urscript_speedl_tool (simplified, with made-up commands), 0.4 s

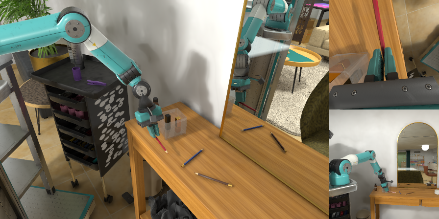R -40 628 788, 25 94 -22, -87 12 -48, 7. Camera 688, 0 55 84, 100 0 0

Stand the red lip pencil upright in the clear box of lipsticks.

speedl(in_tool([-0.004, -0.097, -0.174, 0.19, -0.87, 0.71]), a=5)
rq_move(255)
